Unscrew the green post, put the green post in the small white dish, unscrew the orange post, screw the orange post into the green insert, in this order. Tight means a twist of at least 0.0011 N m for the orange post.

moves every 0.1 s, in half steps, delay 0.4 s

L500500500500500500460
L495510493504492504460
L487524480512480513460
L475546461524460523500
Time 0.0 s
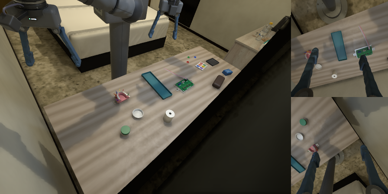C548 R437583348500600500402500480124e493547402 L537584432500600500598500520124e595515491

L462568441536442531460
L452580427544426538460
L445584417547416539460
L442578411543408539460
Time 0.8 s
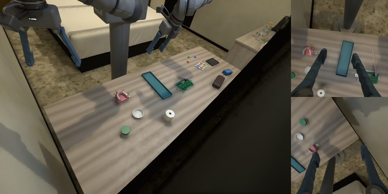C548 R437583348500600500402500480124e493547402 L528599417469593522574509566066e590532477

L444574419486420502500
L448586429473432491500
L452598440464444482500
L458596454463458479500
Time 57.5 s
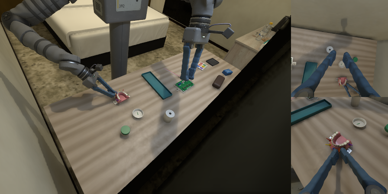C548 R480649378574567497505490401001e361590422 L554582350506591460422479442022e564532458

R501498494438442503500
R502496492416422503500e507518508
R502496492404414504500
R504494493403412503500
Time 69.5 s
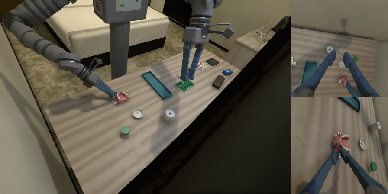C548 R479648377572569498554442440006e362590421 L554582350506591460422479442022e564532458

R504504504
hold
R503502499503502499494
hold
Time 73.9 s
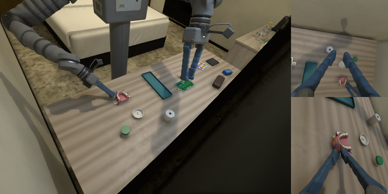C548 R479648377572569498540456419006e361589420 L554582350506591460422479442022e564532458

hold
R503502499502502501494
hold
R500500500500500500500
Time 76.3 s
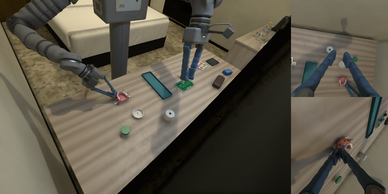C548 R481647376572569498564435541001e364594422 L554582350506591460422479442022e564532458

R496494500500500500506
hold
hold
R496496500
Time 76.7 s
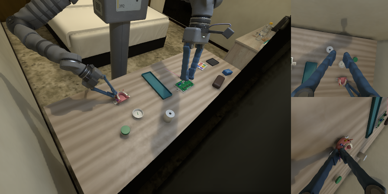C548 R481647376572569498564435541001e364594422 L554582350506591460422479442022e564532458

hold
R500502500504504500500
R498504499531530500500e499502502
R496506498561558499496
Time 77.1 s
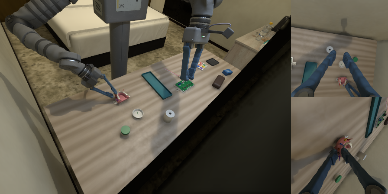C548 R481646376572569498564435541012e363593422 L554582350506591460422479442022e564532458

R494506499584580497500
R493506501593588497500
R494506504595592498500
R496506504595592498500e493484496
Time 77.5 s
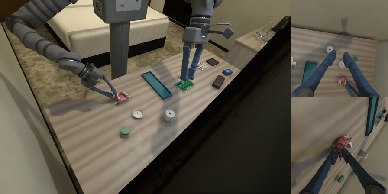C548 R480647376572569498568430521006e363593422 L554582350506591460422479442022e564532458

R496504504595592498500
R496504507596592496500
R496504507596592496500
R498504508590588498500
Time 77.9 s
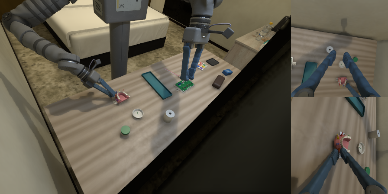C548 R479648376572569498562435456006e362590421 L554582350506591460422479442022e564532458

R502504505565562499500
R504504502
hold
R502502501503502499494
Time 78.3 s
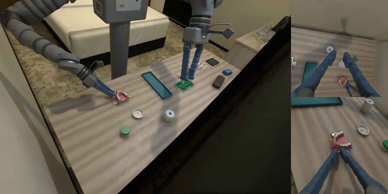C548 R479649377572569498522474406006e361587420 L554582350506591460422479442022e564532458

hold
R500500500500500500500
hold
hold
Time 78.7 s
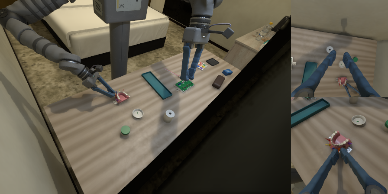C548 R479649378572569498501496400006e361586419 L554582350506591460422479442022e564532458

hold
R500498500496496500500
R501498498469470500500e502510505
R501498494439442501500e505516507
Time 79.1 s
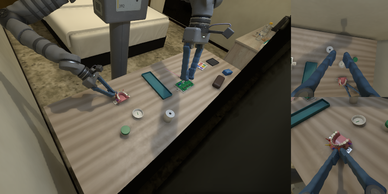C548 R479649378572569498501496400001e361586419 L554582350506591460422479442022e564532458

R502496492416420503500e505520507
R504496493407412503500e505518507
R504494493405410502500e506518505
R504494496405408502500e506518505
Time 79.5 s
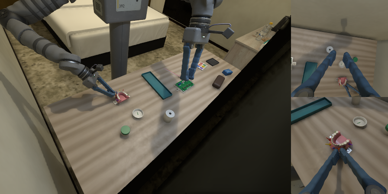C548 R479649378572569498510486401001e361587419 L554582350506591460422479442022e564532458

R504494496405408502500
R505492498403408501500
R504492500403408501500
R506492501410414502500
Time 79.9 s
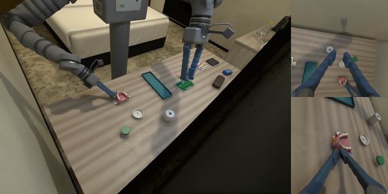C548 R480649376572569498554442439001e362590420 L554582350506591460422479442022e564532458

R504494502435438501500
hold
R500498500487488500500
hold
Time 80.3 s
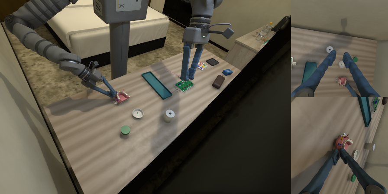C548 R481648376572569498569429512001e363592421 L554582350506591460422479442022e564532458

hold
hold
R497496501
R496496500502500501510
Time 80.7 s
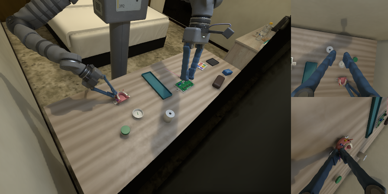C548 R481647376572569498564435541001e364594422 L554582350506591460422479442022e564532458

R496494500502500501506
hold
hold
R497500501500500500500
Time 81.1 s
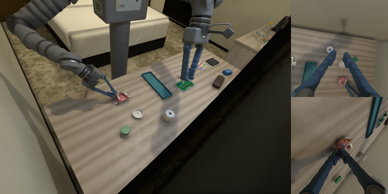C548 R481647376572569498564435541001e364594422 L554582350506591460422479442022e564532458

R499502502
R500502500504504500500
R498502499532530498500
R496504498562558497496e496494498
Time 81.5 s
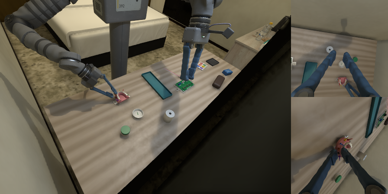C548 R481646376572570498564435541012e363592421 L554582350506591460422479442022e564532458

R494506499584580497500e494490499
R493506501592590499500e493488496
R494508504595592498500e494484495
R494506504595592498500e492482494
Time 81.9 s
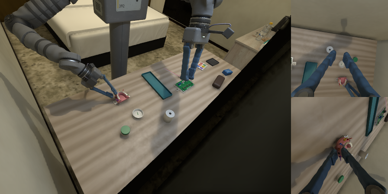C548 R481647376572569498567431529007e363592421 L554582350506591460422479442022e564532458

R496506504596592496500
R496504504596592496500
R496504507596592496500
R498502508590586498500
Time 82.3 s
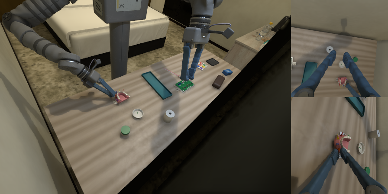C548 R479648376572569498562435456006e362590421 L554582350506591460422479442022e564532458

R501504507565562499500
R503504504
R504504502
R503500499503502499494
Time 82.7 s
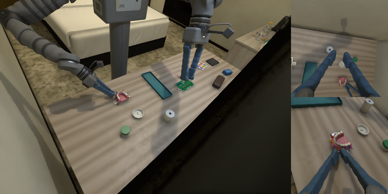C548 R479649377572569498521474406006e361587420 L554582350506591460422479442022e564532458

R503500499
hold
R500500500500500500500
R500500500496496500500
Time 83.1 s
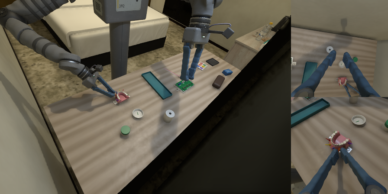C548 R479649378572569498501496400006e361586419 L554582350506591460422479442022e564532458

R501500498469470500500
R501498494438442503500e504516506
R502498492416420503500e507520508
R504496493407412503500e507520508
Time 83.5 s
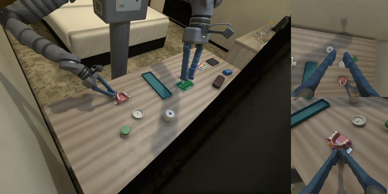C548 R479649378572569498501496400001e361586419 L554582350506591460422479442022e564532458

R504496493405408502500e508518506
R505494494405408502500e508518506
R504494496404408504500
R505494498405410502500
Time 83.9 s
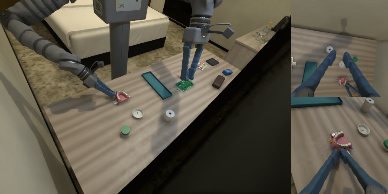C548 R479649377572569498533463413001e361588420 L554582350506591460422479442022e564532458

R507494499403408501500
R506494501410412502500
R504494502435438501500
hold
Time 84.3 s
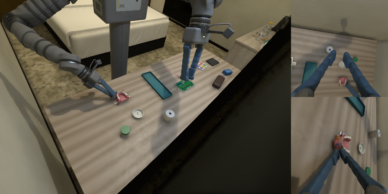C548 R480648376572570498567430474001e363591420 L554582350506591460422479442022e564532458

R500498500
hold
R500500500500498500500
hold
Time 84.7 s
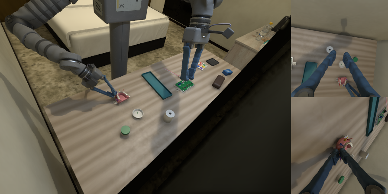C548 R481647376572569498565434537001e364593421 L554582350506591460422479442022e564532458

hold
hold
R497498501
R496496500500500500510
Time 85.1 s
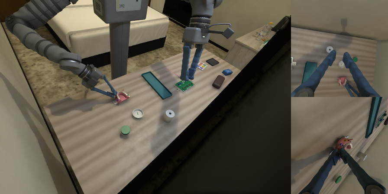C548 R481647376572569498564435541001e364593421 L554582350506591460422479442022e564532458

R496496500500500500506
hold
hold
R499500502504506500500
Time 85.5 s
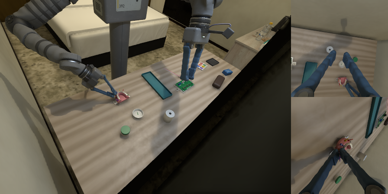C548 R481647376572569498564435541001e364593421 L554582350506591460422479442022e564532458

R498502499531530500500
R496504500561558499496e496494498
R494506499583580499500e496490496
R493506501593590497500
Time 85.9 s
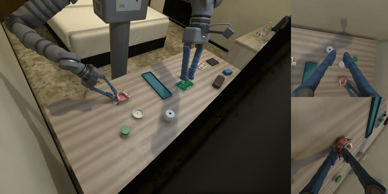C548 R481647376572569498564435541012e363592421 L554582350506591460422479442022e564532458

R495506502595592498500
R494506504596592496500
R496506504596592496500
R495504506596592496500
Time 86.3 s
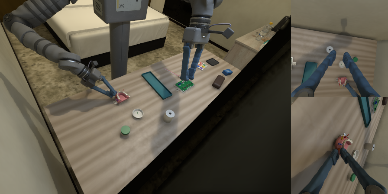C548 R480647376572569498569428494006e363591421 L554582350506591460422479442022e564532458

R498504508596592496500
R498502508590586498500e496486494
R502504505565560499500
R503504504536532500500
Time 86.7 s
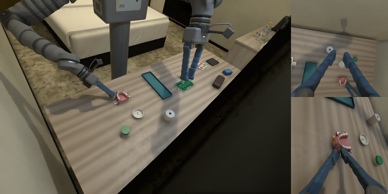C548 R479648377572569498545451425006e361588420 L554582350506591460422479442022e564532458

R504504502
R502502501503504499494
R503500499500500500500
hold
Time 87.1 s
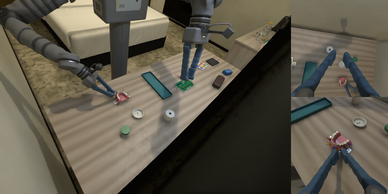C548 R479649378572569498504493400006e360585419 L554582350506591460422479442022e564532458

R500500500
R500500500496496500500
R499498497469470500500
R501498494439442501500
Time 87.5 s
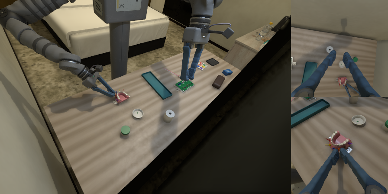C548 R479649378572569498501496400001e361586419 L554582350506591460422479442022e564532458

R502498492416420503500
R502496492407412503500
R504494493405408502500
R505494494405408502500e507522508
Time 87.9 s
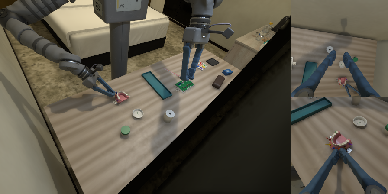C548 R479649378572569498510487401001e361586419 L554582350506591460422479442022e564532458

R506494496403408501500
R505492498403408501500
R504492500403408501500
R506494501410414502500
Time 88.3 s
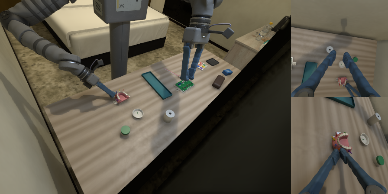C548 R480649376572570498554443439001e362588419 L554582350506591460422479442022e564532458

R504494502435438501500
hold
R500498500
hold
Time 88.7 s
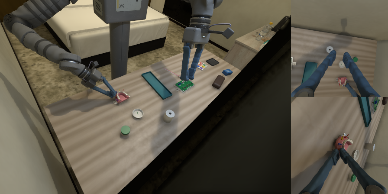C548 R481647376572569498568430521001e363592421 L554582350506591460422479442022e564532458

hold
hold
R497498501
R496496500500500500510
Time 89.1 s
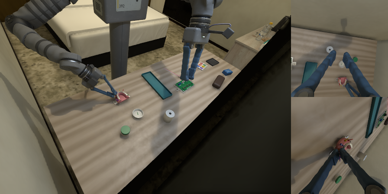C548 R481647376572569498564435541001e363593421 L554582350506591460422479442022e564532458

R496496500500500500506
hold
R496496500
R497500501506504501500
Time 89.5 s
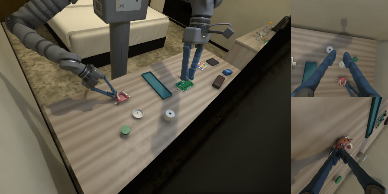C548 R481647376572569498564435541001e363593421 L554582350506591460422479442022e564532458

R497502501531530500500
R496504500561558499496e497492496
R496506500583580499500e495490497
R494508499593588497500
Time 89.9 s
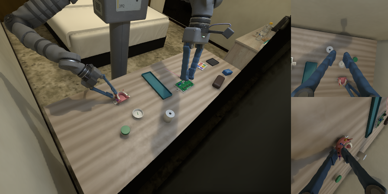C548 R481646376572569498564434540012e363592421 L554582350506591460422479442022e564532458

R495508502595592498500
R494506504596592496500
R495504506595592498500
R496504507596592496500
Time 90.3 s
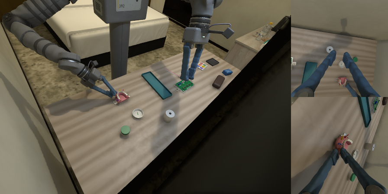C548 R480647376572569498569428494006e362591421 L554582350506591460422479442022e564532458

R498504508596592496500
R498502508590586498500e496486494
R500504504565562499500
R504504502
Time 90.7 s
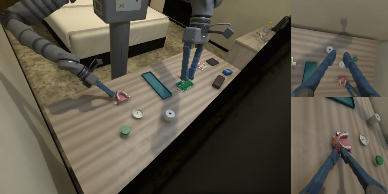C548 R479648377572569498545451426006e361587420 L554582350506591460422479442022e564532458

hold
R502502501503502499494
R502500501
hold
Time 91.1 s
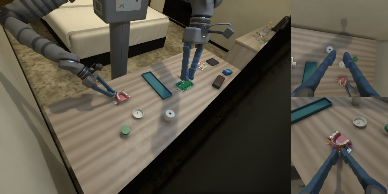C548 R479649378572569498502494400006e361585419 L554582350506591460422479442022e564532458

R500500500500500500500
R500500500496496500500
R499498497469470500500
R501498494438442503500
